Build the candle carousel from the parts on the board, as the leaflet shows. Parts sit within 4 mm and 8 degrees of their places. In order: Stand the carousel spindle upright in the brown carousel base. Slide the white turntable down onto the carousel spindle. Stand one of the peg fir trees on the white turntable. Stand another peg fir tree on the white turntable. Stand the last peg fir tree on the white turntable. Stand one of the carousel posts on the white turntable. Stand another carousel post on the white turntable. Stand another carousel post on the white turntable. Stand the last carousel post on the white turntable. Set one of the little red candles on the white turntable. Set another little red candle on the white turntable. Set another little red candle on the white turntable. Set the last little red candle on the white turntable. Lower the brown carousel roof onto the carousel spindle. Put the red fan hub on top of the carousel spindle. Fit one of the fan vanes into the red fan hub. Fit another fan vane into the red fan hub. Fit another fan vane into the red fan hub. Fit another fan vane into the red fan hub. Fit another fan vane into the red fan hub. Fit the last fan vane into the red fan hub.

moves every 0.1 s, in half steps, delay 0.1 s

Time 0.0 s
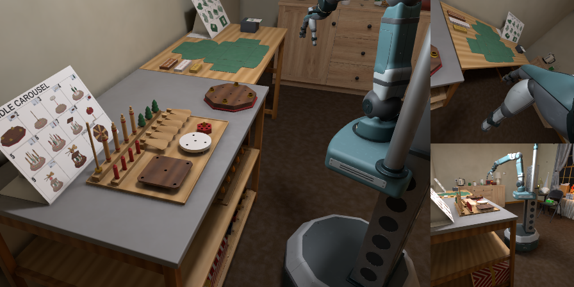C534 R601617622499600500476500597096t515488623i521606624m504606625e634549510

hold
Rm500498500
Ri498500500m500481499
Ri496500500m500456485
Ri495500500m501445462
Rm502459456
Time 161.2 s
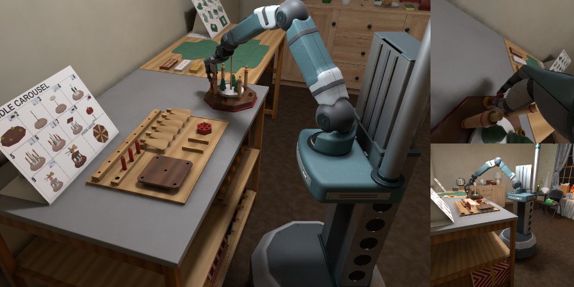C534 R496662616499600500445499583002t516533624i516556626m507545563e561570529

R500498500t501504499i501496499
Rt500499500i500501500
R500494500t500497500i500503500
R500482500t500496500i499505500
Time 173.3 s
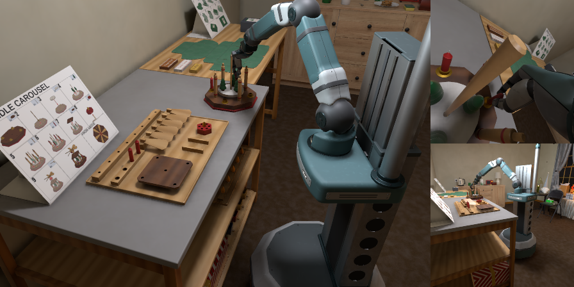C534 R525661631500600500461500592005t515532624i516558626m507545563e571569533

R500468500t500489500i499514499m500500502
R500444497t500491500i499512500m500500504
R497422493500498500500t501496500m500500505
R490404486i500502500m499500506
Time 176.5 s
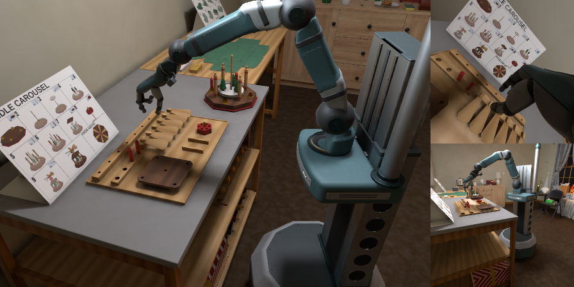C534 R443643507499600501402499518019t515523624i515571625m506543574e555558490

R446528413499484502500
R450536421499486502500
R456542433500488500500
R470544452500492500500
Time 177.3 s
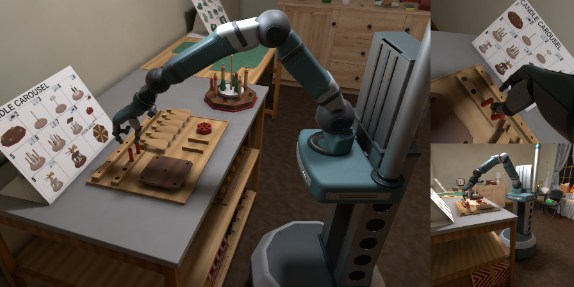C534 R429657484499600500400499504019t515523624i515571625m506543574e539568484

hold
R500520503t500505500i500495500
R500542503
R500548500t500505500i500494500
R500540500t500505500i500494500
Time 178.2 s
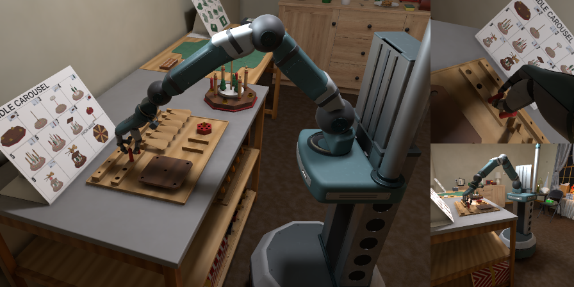C534 R429667485498600500400498504006t515531624i516560626m506543574e535571484

Rt500501499i500498499
Rt501506498i501494497m500500499
Rt501511497i502489496m500500497
Rt501514496i502487496
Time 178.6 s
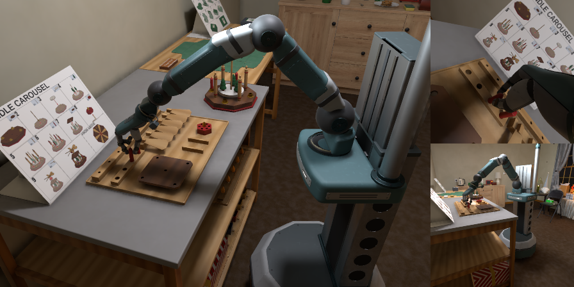C534 R429667485498600500400498504003t515532624i516558625m506543574e535571484

R500496500t501513496m500500497
R500480500t501513496i502487495m500500497
R502462501m500500497
R511450508m500500497
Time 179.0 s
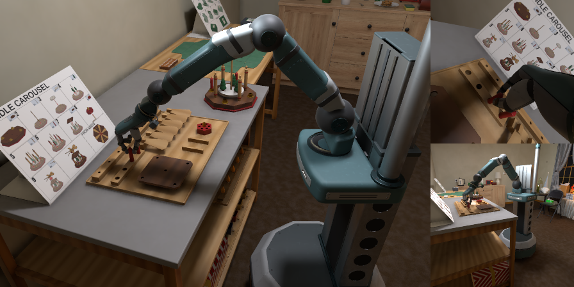C534 R429665484498600500400498504002t515534624i516557626m506544570e536570484

R523446519500502500500
R542454534500506500500m500500497
R562468548500510500500
R575484557500512500500t502513496m500500497
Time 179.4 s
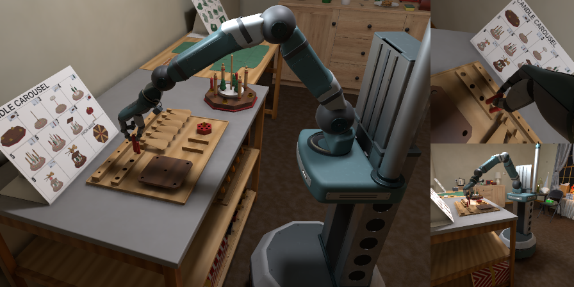C534 R434655488498600500400498506002t515534624i517557625m506544567e543564485

R580492563500514500500
R582498567500516497500
R583500573500516497500m500501498
R581500576501518498500
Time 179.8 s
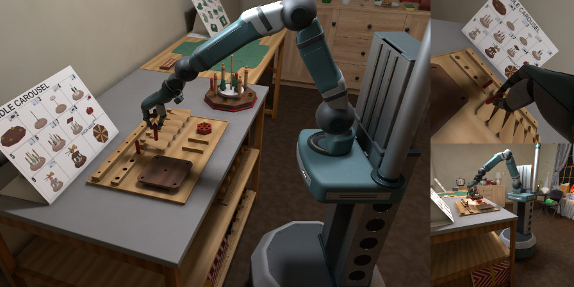C534 R451652501498600500401498517002t515534624i517557625m506544564e557557488

R580500578500520500500
R578500581501520498500
R575500584501522498500
R573500587501522498500
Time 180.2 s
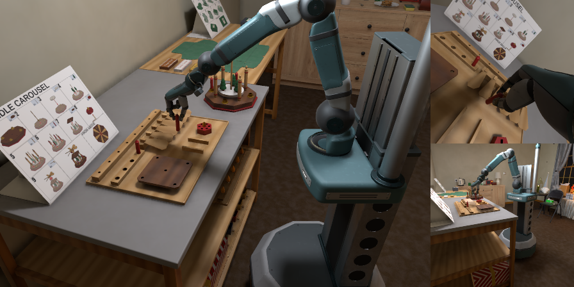C534 R468652517498600501405498530002t515534624i517557625m506545562e568552489

R572500589501524498500
R568498591501524498500
R566500595501526498500
R563500598501526498500
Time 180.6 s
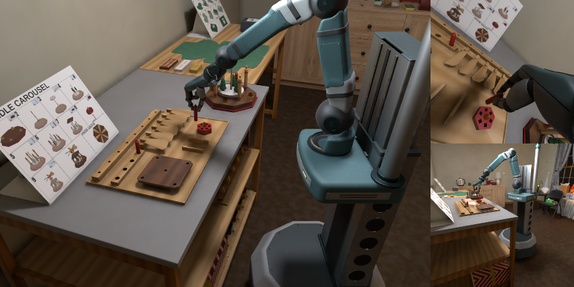C534 R483652535498600501412498547002t515534624i517557625m506545562e576551491

R561500598501526498500
R558500602501526498500
R557500603500526500500
R553500605500524500500
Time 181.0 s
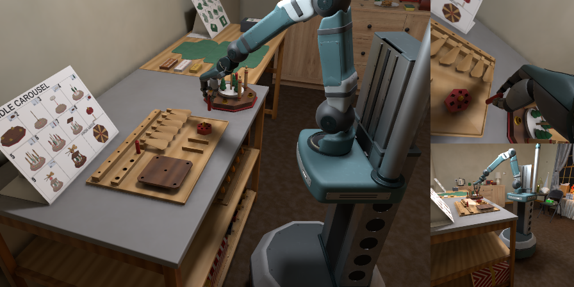C534 R496652555499600501422498563002t515534624i517557625m506545562e578551494

R551500606501524498500
R547504601501522498500
R542508593503518500500
R533514572503514500500
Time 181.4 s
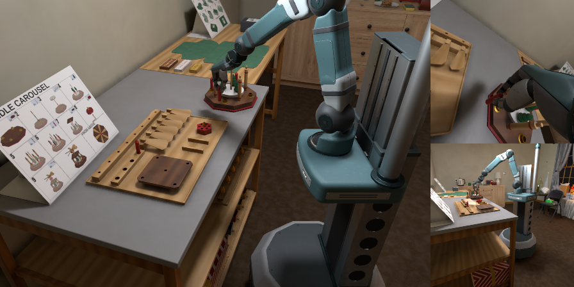C534 R506653576499600501435499576002t515534624i517557625m506545562e576552500

R522520549500510500500
R512514525t503513496i501488496
hold
R503500502
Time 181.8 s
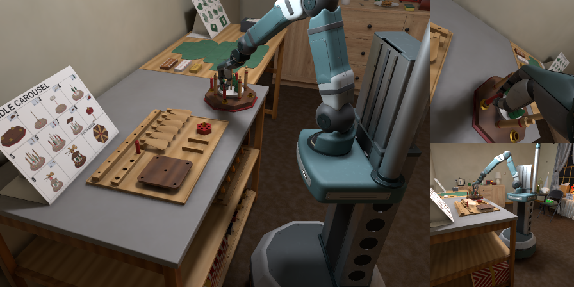C534 R510656587499600501441499581002t516534624i517557625m506545562e574554506

hold
hold
hold
R500502500502500501500
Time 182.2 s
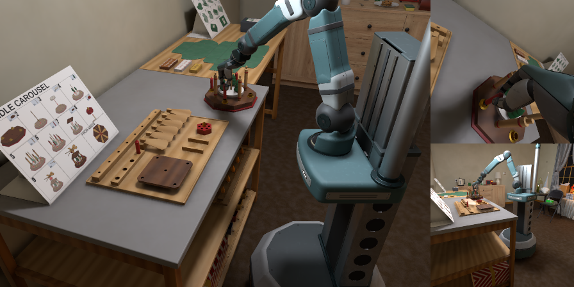C534 R511656587499600501441499580002t517534624i516557626m506545562e574554507

R502504501503500502500
R502508501503500502500
R500510500
R500512500
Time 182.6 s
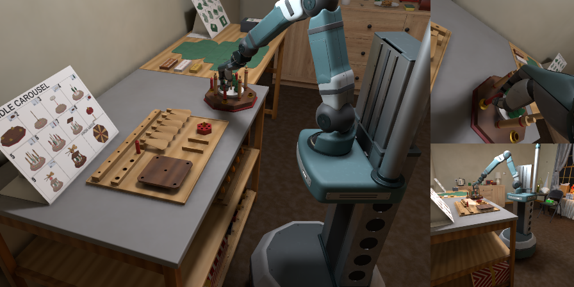C534 R511657587498600503441496580002t517534624i516557626m506545562e574554507

R501512498
R501512498
R500510500t500513496
R500510500
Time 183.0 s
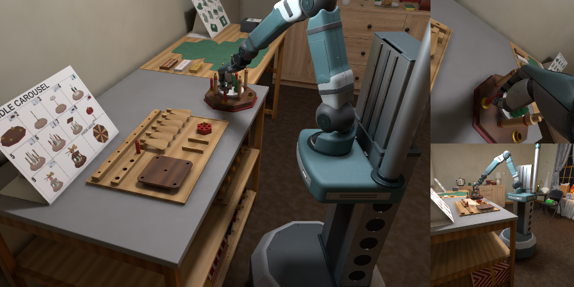C534 R511660587498600503441496580002t517534624i516557626m506545562e574555508

R500510500
R500508500
hold
hold
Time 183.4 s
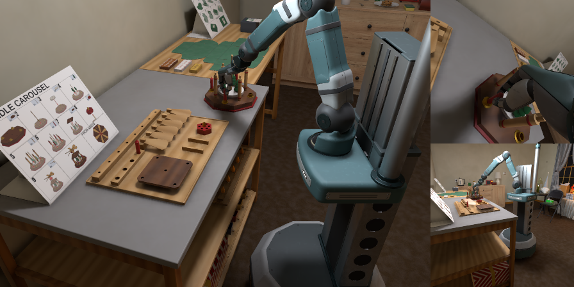C534 R511662587498600503441496580002t516534624i516557626m506545562e573555509

hold
hold
R500500500t500508498i501492497
Rt500501500i500499500
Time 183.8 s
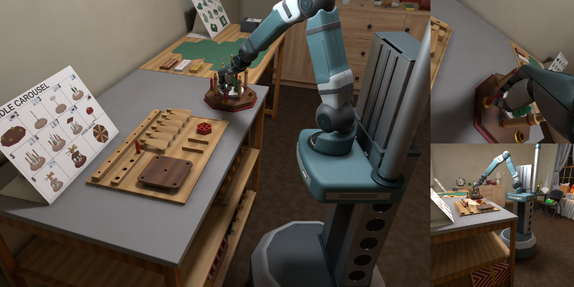C534 R511662587498600503441496580002t516534624i516557626m506545562e573555509

R500498500t500498500i500502500
R500494500t500496500i500504500
R499482502t500492500i499509500m500500502
R497470498t500489500i499512500m500497504
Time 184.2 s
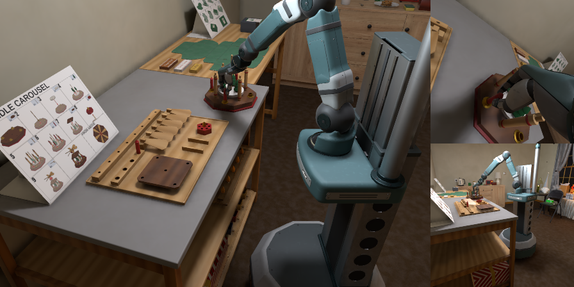C534 R511661587498600503441496580007t516531624i516560626m506545562e573555508

R484466481500494500500t500494500i500509500m500500505
R467468460500488500500m500498506
R447480439500482500500i500501500m500500506
R433494422498478499500m500500506
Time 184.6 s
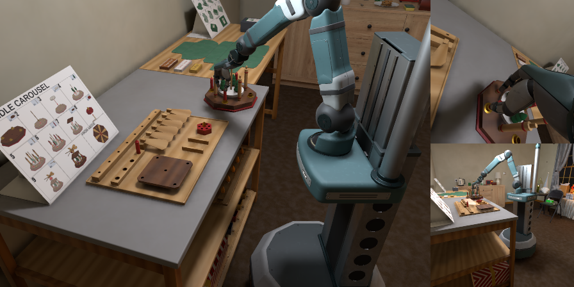C534 R506654581498600503436496577019t515523624i516571626m506543569e575553504

R425500416498476499500
R422500412500476500500
R422498412499476502500
R421498411499476502500
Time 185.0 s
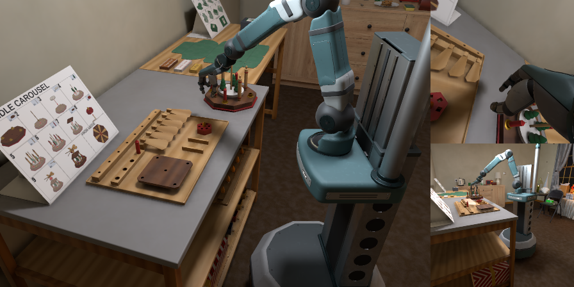C534 R491653564498600503423497564019t515523624i515571626m506543573e573553500

R421500411498476499500m500500501
R420502408498476499500
R420500408499476502500
R423500407499476502500
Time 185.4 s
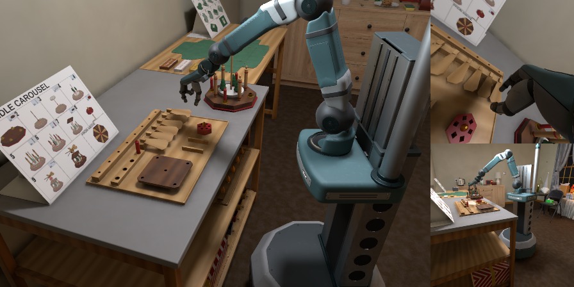C534 R474653545498600502413498549019t515523624i515571626m507543574e568554497

R422500409500478500500
R422500409500478500500
R422500409500478500500
R425500409500480500500
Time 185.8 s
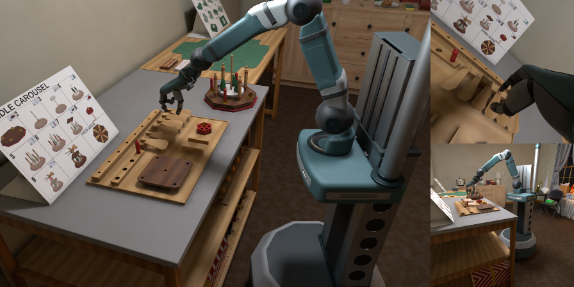C534 R458653526498600501406498533019t515523624i515571626m507543574e560556494

R425500409499480502500
R425500409499482502500
R425502411500482500500
R431506418500484500500
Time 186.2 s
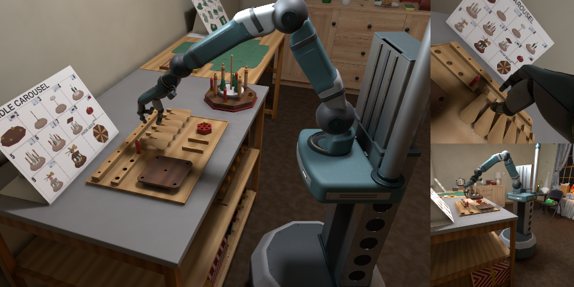C534 R442653508498600501402498519019t515523624i515571626m507543574e551560491

R449516437499488502500
R469522461499494502500
R485516483
R496506492
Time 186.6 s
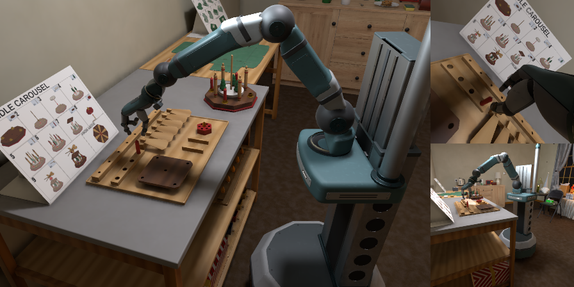C534 R433657496498600500401498511019t515523624i515571626m507543574e542566488

R500500497500500500500
hold
hold
R501520498t500505500i500493500
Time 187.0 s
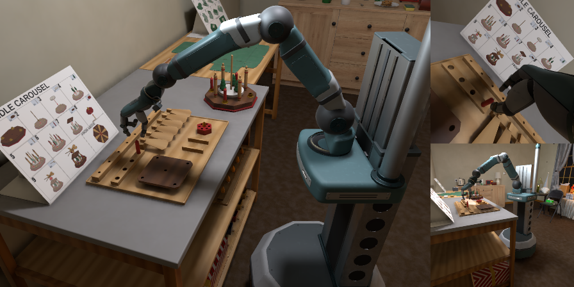C534 R432657496498600500401498511019t515523624i515571626m507543574e541566488

R501540498
R500548500t499505500i500493499
R502542501t499504500i500492500
R502524501t500504500
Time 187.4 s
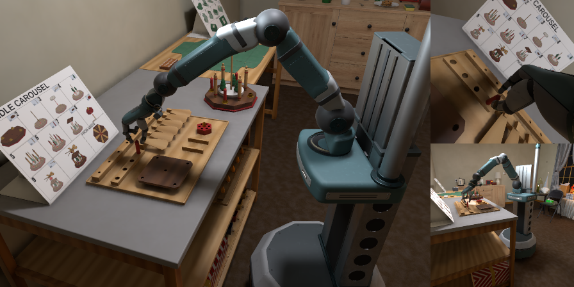C534 R432665496498600500401498511010t515528624i515564626m507543574e539568488

Rt500504500i501494500
R500500500t500505500i501492499
Rt500505500
Rt501504498i501494498m500500499
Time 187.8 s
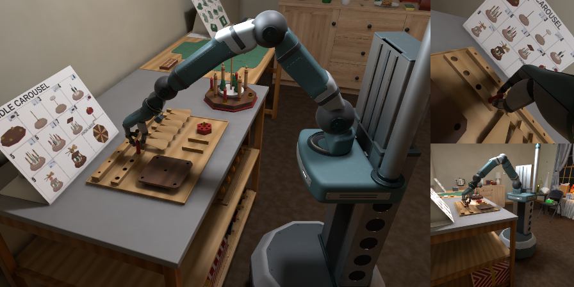C534 R432667496498600500401498511003t515532625i516557626m507543574e537569488

Rt501509497i502490496m500500497
Rt501514495i502487494
Ri502488495m500500497
R500496500t501514496i502487496m500500497
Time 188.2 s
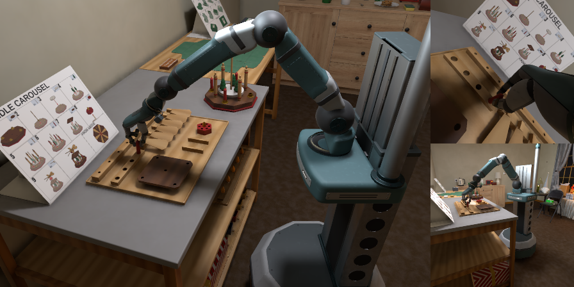C534 R432667496498600500401498511002t515532624i516556625m507543572e537569488

R500480500m500500497
R502462501m500500497
R514448505
R529446511500502500500m500500497
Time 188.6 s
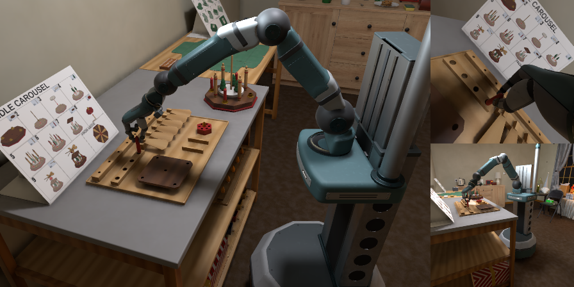C534 R433662496498600500401498511002t515533624i516556626m507543568e539568488

R550454520500504500500
R570466529500508500500t502513496m500500497
R582476536500510500500
R590484538501510498500
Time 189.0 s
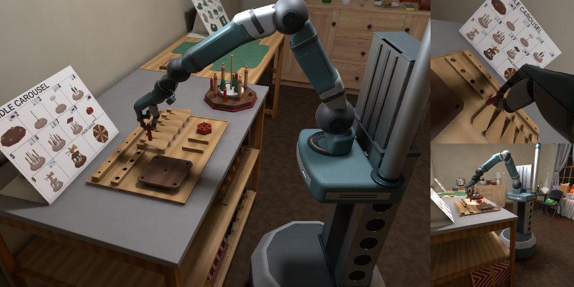C534 R445653501497600500401497515002t515533624i516556626m507544565e550560488

R596490540500512497500i502487495m500501498
R598492541500512497500
R600492543501514498500
R600494545500516500500
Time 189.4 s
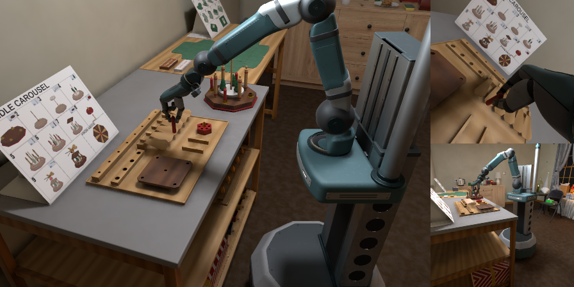C534 R463650508498600500403498523002t515533624i516556626m507544563e567553488

R599494550501518498500
R599492554501518498500
R596492557501520498500
R594494561500524497500
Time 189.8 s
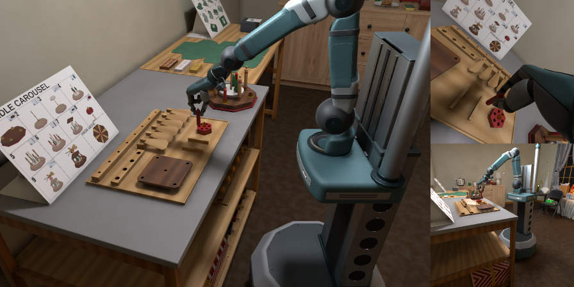C534 R487649519497600501407497537003t515533624i516556626m507545563e584549485

R590492567500526497500
R588492573501528498500
R584492578501530498500
R581492583501530498500
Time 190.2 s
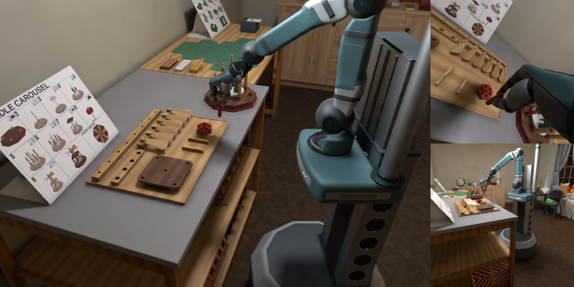C534 R506647532498600501416498554003t515533624i516556626m507545563e596549480

R575492589501532498500
R570492595501532498500
R564490601501530498500
R556490605501530498500
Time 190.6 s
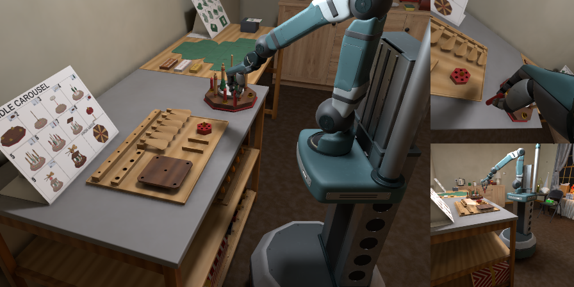C534 R520645550498600501431498572003t515533624i516556626m507545563e598549477

R549492608501528498500
R545494610501524498500
R542498607501522498500
R542502605501520498500
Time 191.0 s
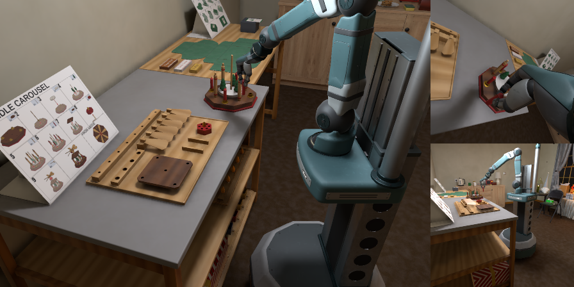C534 R529644569499600501444498583003t515533624i516556626m507545563e592548483

R538508602503520500500
R536516598502518501500
R533532586503514500500
R529544574501510498500
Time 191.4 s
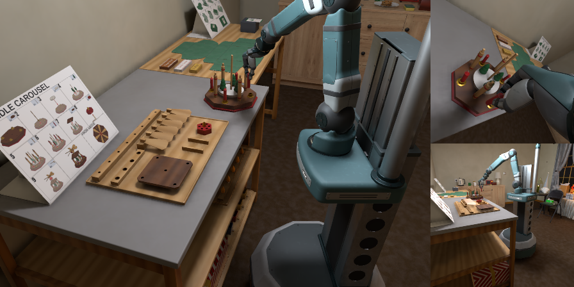C534 R536646592499600501458499591003t515533624i516556626m507545563e586550496

R519548550500508500500
R512544525
R506526509
hold
